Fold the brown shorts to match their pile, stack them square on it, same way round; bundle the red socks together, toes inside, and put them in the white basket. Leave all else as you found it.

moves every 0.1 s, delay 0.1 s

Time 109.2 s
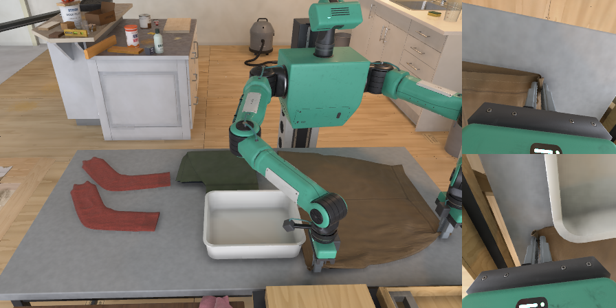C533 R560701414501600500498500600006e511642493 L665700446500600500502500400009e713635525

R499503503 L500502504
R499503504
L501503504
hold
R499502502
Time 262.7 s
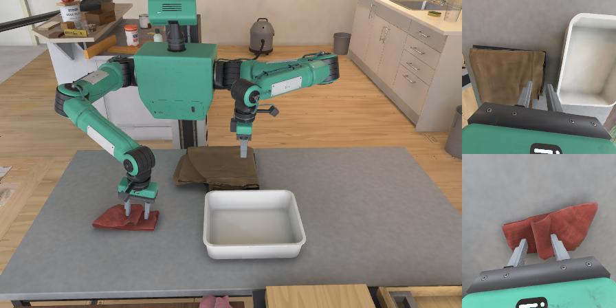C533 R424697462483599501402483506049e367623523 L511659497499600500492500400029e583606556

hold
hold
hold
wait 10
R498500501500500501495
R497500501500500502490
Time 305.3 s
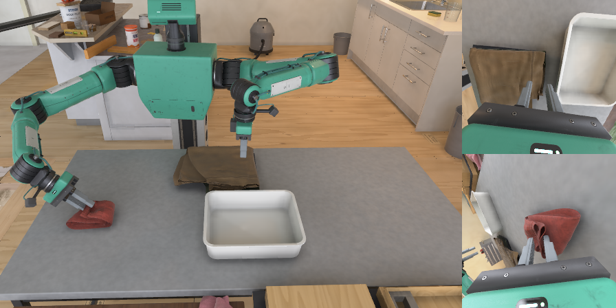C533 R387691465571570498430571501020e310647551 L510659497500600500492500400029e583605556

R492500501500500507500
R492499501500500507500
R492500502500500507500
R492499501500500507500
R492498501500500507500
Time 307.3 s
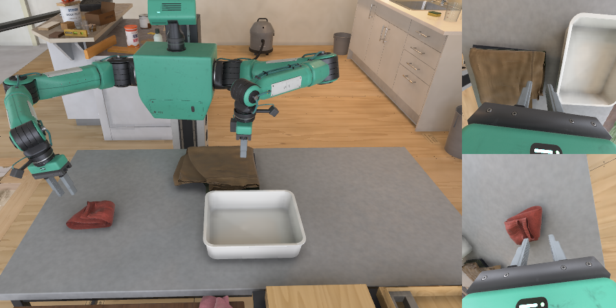C533 R370679468528596497406528519040e310626550 L510659497500600500492500400029e583606556

R490489507502506508500
R490489507502506508500
R491490507501505507500
R492491507501504506500
R493493506501503505500
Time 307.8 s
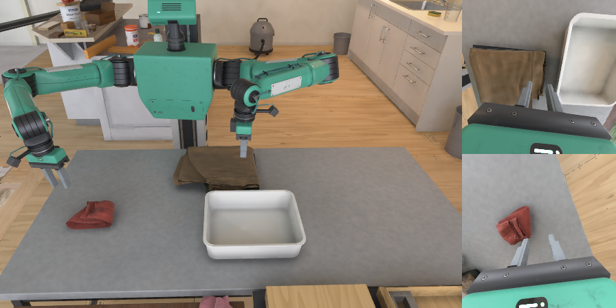C533 R365674471514599499405514529040e310621551 L510659497500600500492500400029e583606556

R495495504501502504500
hold
hold
hold
R500499503500501500500 L496499500500498500500
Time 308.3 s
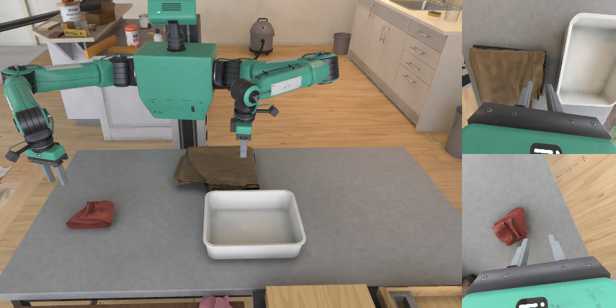C533 R363672472509600499406508532040e310619552 L510659497500600500492500400029e583606556

R499498505 L491499499501496500503
R498497507500501500500 L486499497501493500500
R498496509500501500503 L483499496501492501500
R498496511500501500500 L479500495501490501500
R497495512500502501500 L476500494501488501504
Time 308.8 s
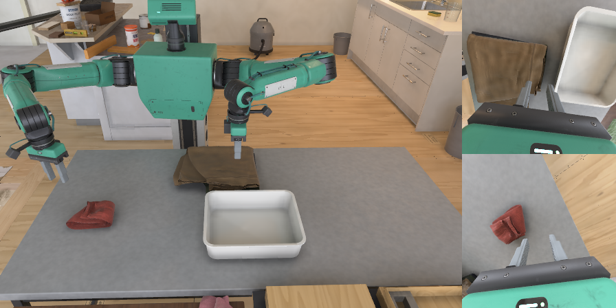C533 R363671475508600499406508534043e308618553 L504659495499600501503501400032e579604552

R497495514 L471500492501486502500
R497494515501502501504 L467500491501484502503e476491480
R496493516501503500500e494495509 L465501491501482502500e473490479
R496493517500503500500 L464501490502482502503e472492479
R496493518500502501500 L464501490502482502500
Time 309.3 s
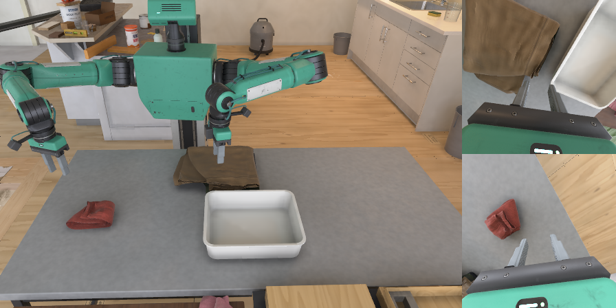C533 R361668482507600500408507538047e305617558 L490660491496600503528504404039e568600543

R496494517500502501504 L464502490501482502500
R497494517501502501500 L464502490501482502500
R497493517501502501500 L464502490502482503506e471497482
R497493517500503501500 L464503491502482503500e471497483
R496493518500503501504 L464504491501482502500e470497484
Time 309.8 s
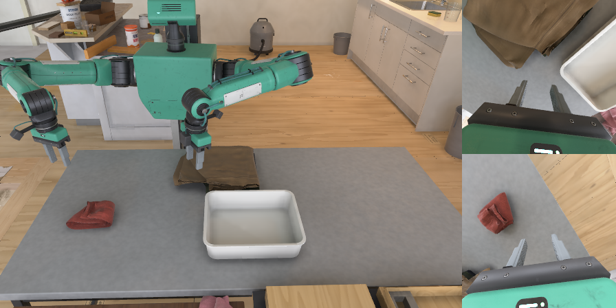C533 R359665491505600500409505542051e300616564 L468661484490599505560510421048e554598533

R497494518500502501500 L464504491501482502500e469499484
R497494517500502500500 L464504490501482502505e469501485
R497493517501502500500 L465505490501482503500e470502486
R497493517501503501504 L465506490502482503503e469502487
R498493517500503501500 L465506490502482503500
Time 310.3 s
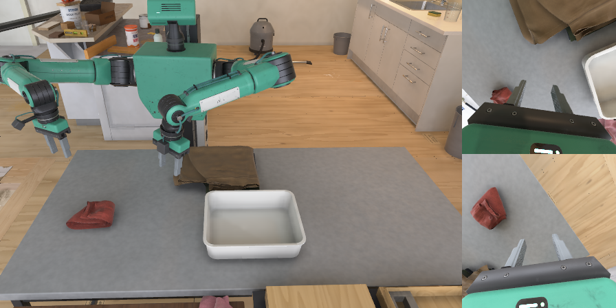C533 R357663499505600500411504545055e296615570 L451664479486599504580514442053e538596525

R497493517500503501500 L465507491501482502500
R496493517 L465508491501482502500
R497493518501502501500 L465508491501482502500e467505491
R498493518501503501500 L466509491502482503500e467505492
R498493517 L466510491501482503500
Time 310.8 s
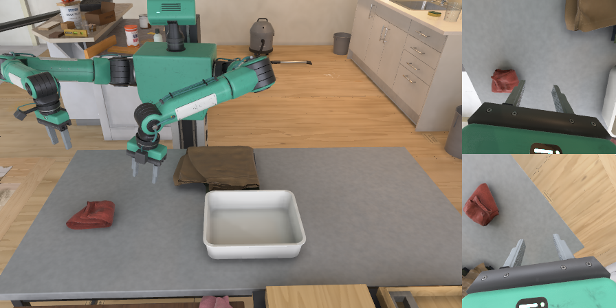C533 R355659509503600500413502550059e293615576 L430669473481598502595519476056e521598520

R498493517500502501500 L468512490501482502500
R497493517500503501500 L468513491501482502500
R498493517 L468514492501483502500e467512495
R498494516500502501500 L470514492501485502500e467511497
R498495515500502501500 L474513493501490502500e470512497
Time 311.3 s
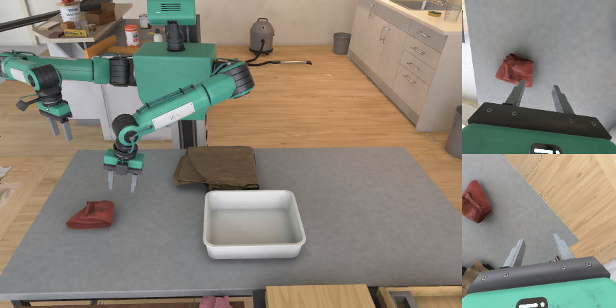C533 R353656517501600500416501553059e290615582 L412676468478597498597522508056e504602517

R498495513 L478513494
R499495511501502500500 L482511495
R500496509 L485510497
R500496507 L490507498
R500497506 L493506499
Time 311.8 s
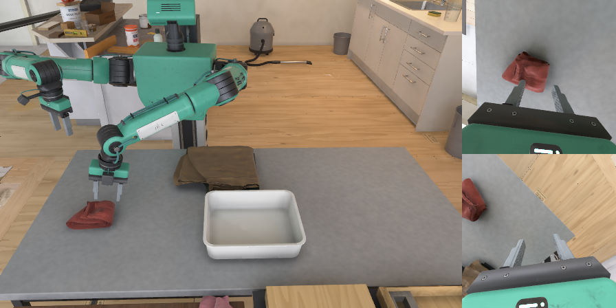C533 R352654523501600501417500556059e288615587 L401682465477597497596524514056e492608516

R501498504500501501500
hold
R501499500500500500500
L501499501
hold
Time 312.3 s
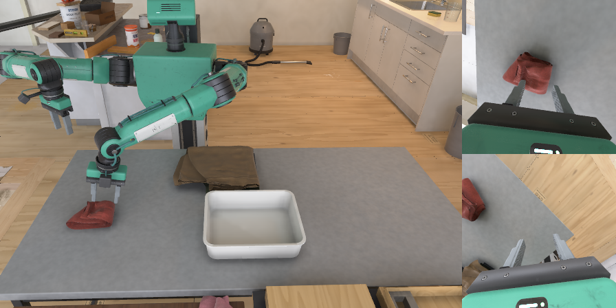C533 R352654524500600501418500557059e288616587 L400684465476597497596524514056e490610516

hold
L501501501
L501503500
L500506500
L500508499
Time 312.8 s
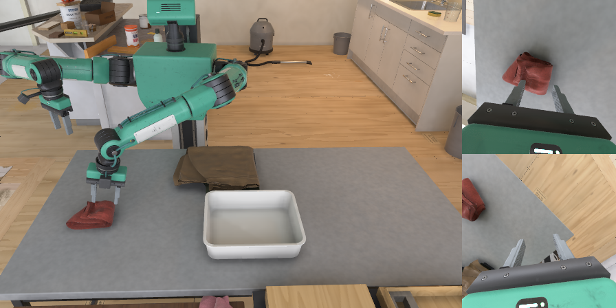C533 R352654524500600501418500557059e288616587 L399685465476597497596524514056e490610516

L500510499500500499500
L501511499
L500511500
L500510499
L500510499e494507500
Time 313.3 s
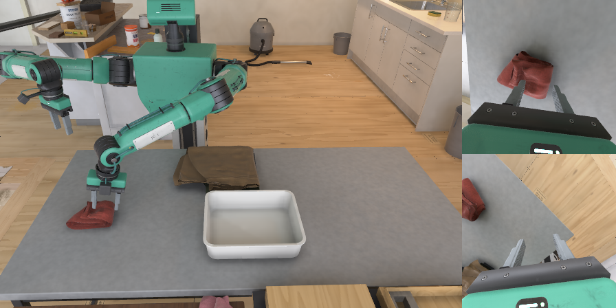C533 R352654523500600501418500557059e288616587 L399691464477597497596523514056e488614515

L500510500
L500510500499501500500
L501510500
L501507500
L500505500
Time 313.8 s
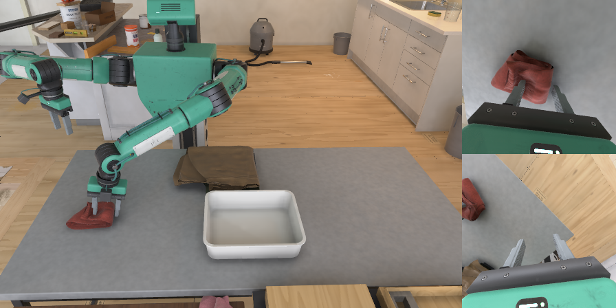C533 R352654524500600501418500557059e288616587 L399696463477597497597523513056e486617515

hold
L501500501
hold
hold
hold
hold
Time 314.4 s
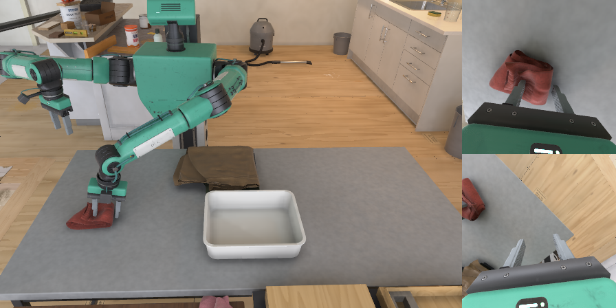C533 R352654524500600501418500557059e288616587 L398697463477597497597523513056e486618515

hold
L502499501500500499500
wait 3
L501500500
L501501500
L500501501
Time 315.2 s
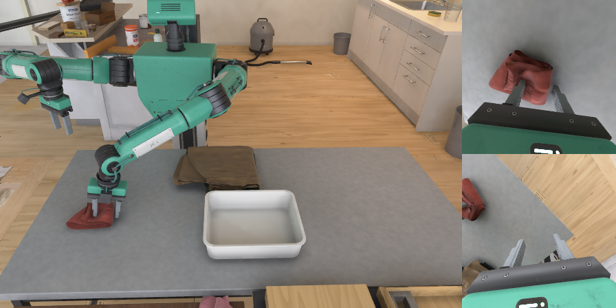C533 R352654524500600501418500557059e288616587 L399697463478598497597522513056e486618515

L500501501
hold
hold
L501500501
L501501501
hold
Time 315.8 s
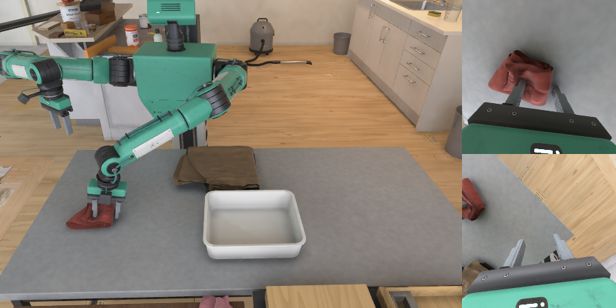C533 R352654524500600501418500557059e288616587 L398698463478598497597522513056e485619515

L501501501
hold
L501501501
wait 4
L501501500
hold
L500501501
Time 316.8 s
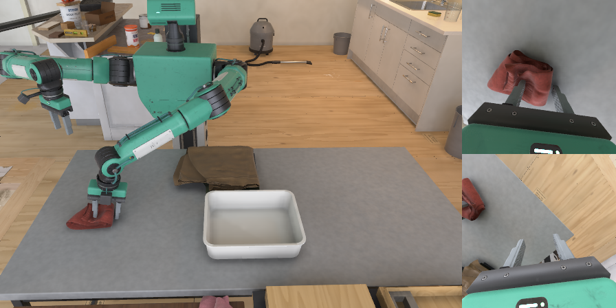C533 R352654524500600501418500557059e288616587 L398699463478597497597522513056e485619515

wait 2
L501502501
L501502501500500500497
L500501501
L500501501500500501497
L499501501500500502500
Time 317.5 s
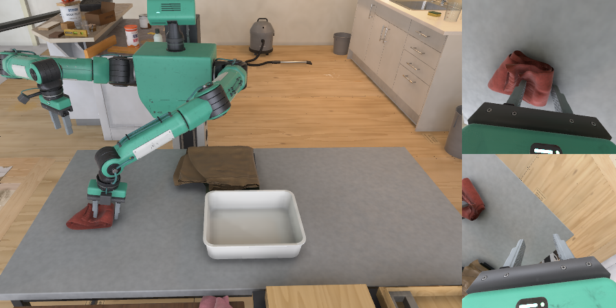C533 R352654524500600501418500557059e288616587 L398699463477597497597523513053e485620515

L499501501500500502497
L498501501500500502500
L498501500499500503497
L498501501499500503500
L498501501500500503497
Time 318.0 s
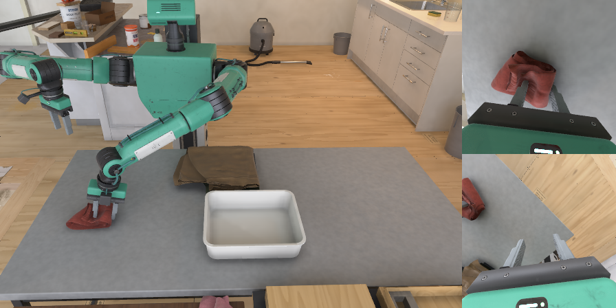C533 R352654524500600501418500557059e288616587 L397699462473596496595528512045e487620514

L498501501500500504500
L498501501499500504497
L498500501499500505500
L498500501499500506497
L498501501499500506500
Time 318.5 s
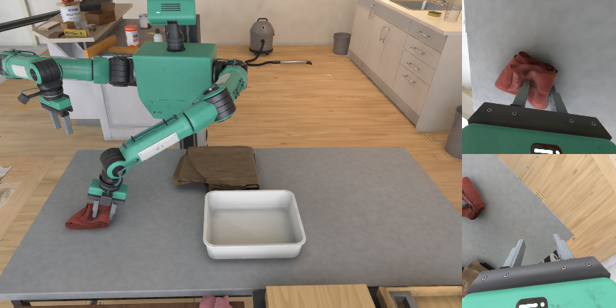C533 R352654524500600501418500557059e288616587 L395699462467594495593534512039e490622514

L498501500499500507497
R501499501 L497501500499500508500
L497501501498500510497
L498501501499500508500
L499501501499500504497
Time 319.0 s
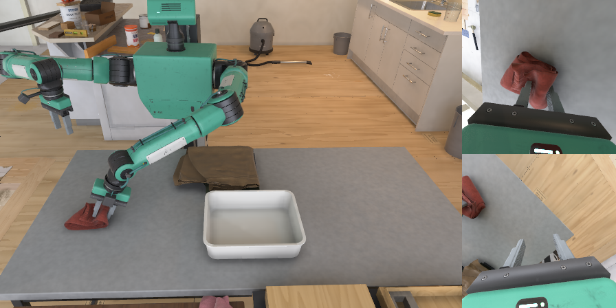C533 R352654524500600501418500557059e288616587 L394698462453588493587547512031e497624513

hold
L499501501500500501497
hold
L500500502500500500497
hold
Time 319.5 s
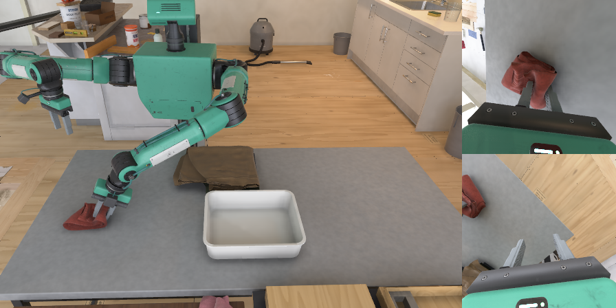C533 R352654524500600501418500557059e288616587 L394698462450586493585551512026e499626512

L500500501500501500497
hold
L501501501500500500497
hold
L500502501500500500497
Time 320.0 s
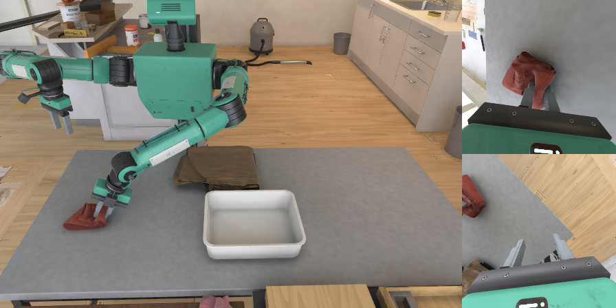C533 R352654524500600501418500557059e288616587 L394698462450586493586551511020e499626512

L500501501
L501501501500500500497
L501502501
L501502501500500499497
hold
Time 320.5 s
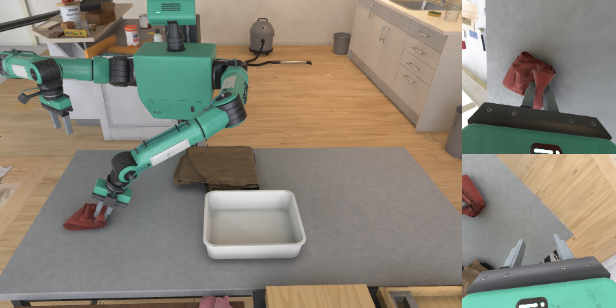C533 R352654524500600501418500557059e288616587 L394698462450586493585551511017e499626512

L501502501500500500497
L501502501500500500500
L502502501500500500497
hold
L501502502500500499497
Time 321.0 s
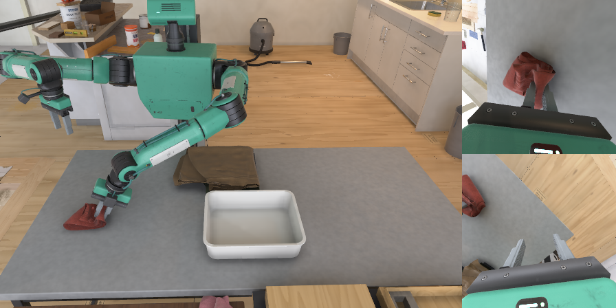C533 R352654524500600501418500557059e288616587 L394698462449586493585551511014e499626512

hold
L501502501
hold
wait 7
L501497501500500500500
L502494501
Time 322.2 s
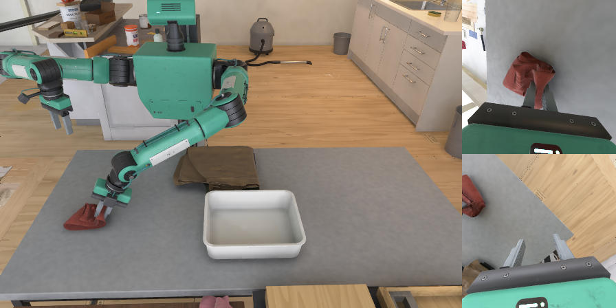C533 R352654524500600501418500557059e288616587 L394698462450586493585551511014e499626512

L502490501500500499497
L502485501
L502480501500501500497
L503477501
L505475501
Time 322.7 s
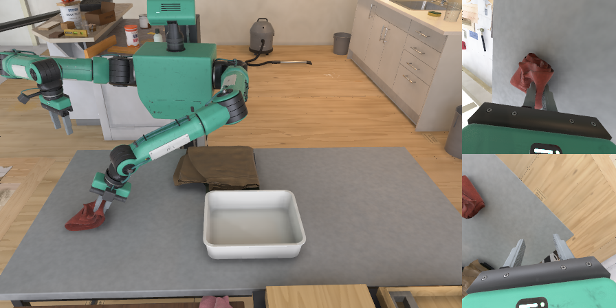C533 R352654524500600501418500557059e288616587 L394691462450586493586550511013e500623512

L507472500e504485502
L510469500
L513468500500501500500
L516467500
L520467498500501500500
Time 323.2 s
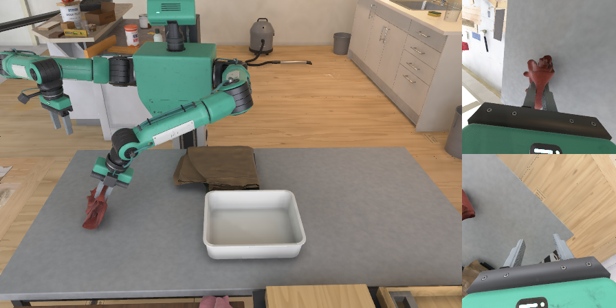C533 R352654524500600501418500557059e288616587 L399676462450587494586550510013e504615514

L523468498e516486504
L527471498500501500500e519486505
L529473499
L531475498
L532478498500501500500
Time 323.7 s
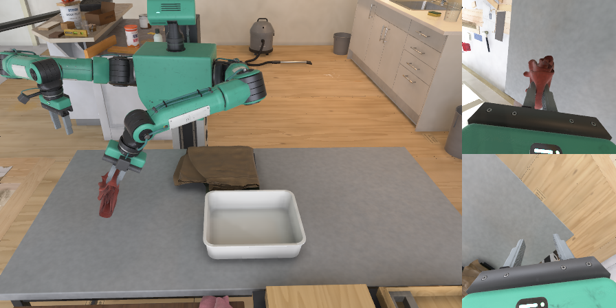C533 R352654524500600501418500557059e288616587 L412661460450587494586550509013e515607516

L533480498
L535483498e523495506
L536485498500501500500e523495507
L537486497e523498507
L537487497500501500500e522501506
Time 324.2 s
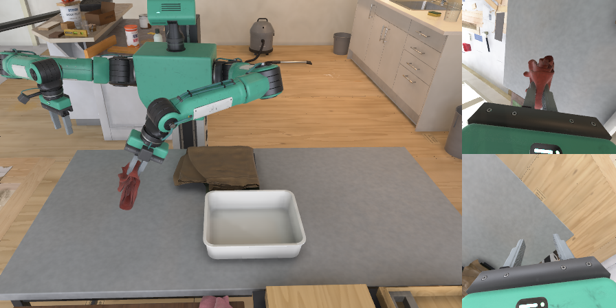C533 R352654524500600501418500557059e288616587 L427653459450587495586550508013e528604520

L537489497e522503506
L537490498501501500500e521502507
L538492498e521502508
L539493497500501500500e521503508
L539494497e521504508
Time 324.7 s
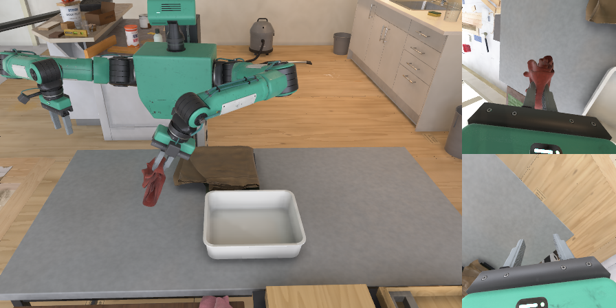C533 R352654524500600501418500557059e288616588 L449647456450587496586550507013e541604524

L538495497e519504508
L538497497500501500500e518505508
L539498497e517506507
L539499497e517506508
L538500498500501500500e516506508
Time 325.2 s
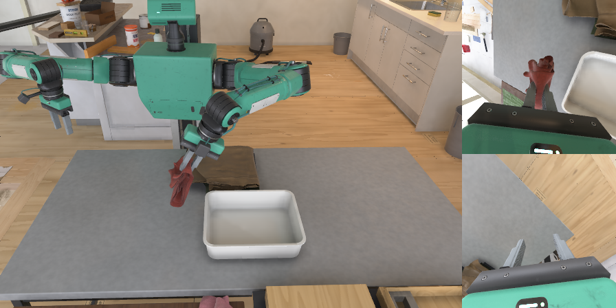C533 R352654524500600501418500557059e288616588 L469646454450587497586550506013e553605529

L538501498e515507507
L538503497500501500500e514507507
L538506497e513508507
L537507497e512509506
L537509497500501500500e511510505
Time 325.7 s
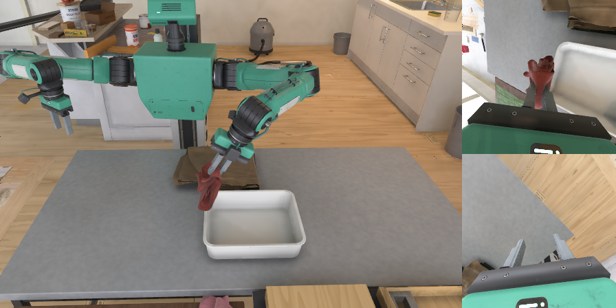C533 R352654524500600501418500557059e288616588 L489648452450587497586550505013e562609534

L536512498e510508505
L533515498e508510503
L529517498500501500500e507511503
L523519499
L518521500
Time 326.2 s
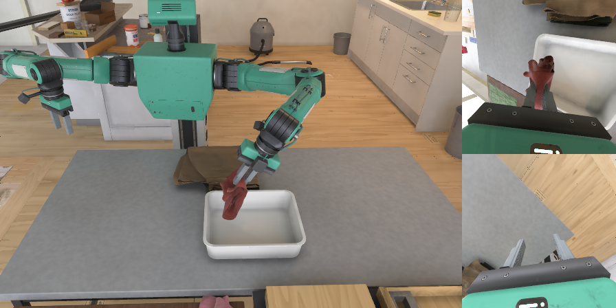C533 R352654524500600501418500557059e288616587 L506656450450586498586550504013e568614537

L513520500500500499500
L508520500
L504517500
L502515501
L500511501
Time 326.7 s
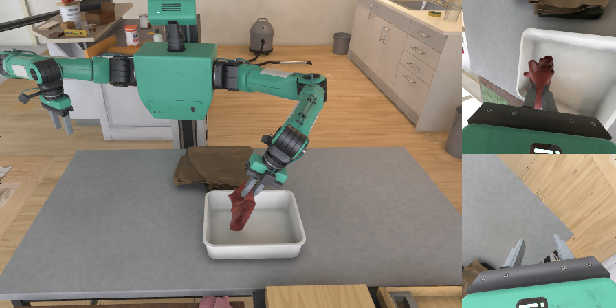C533 R352654524500600501418500557059e288616587 L511666449450587499587550504013e570619538

L500508501500501500500
L499504501
hold
hold
hold
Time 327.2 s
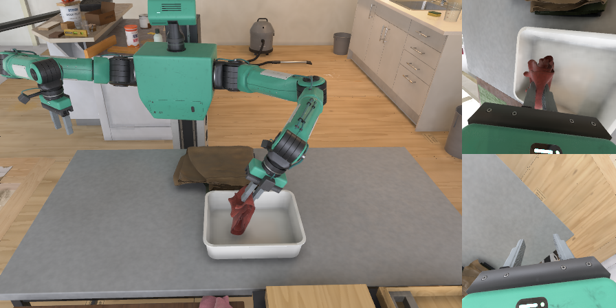C533 R352654524500600501418500557059e288616587 L511670449450587499587550503013e570621538

hold
hold
hold
L498500501499500501500
L496501501
L494502501
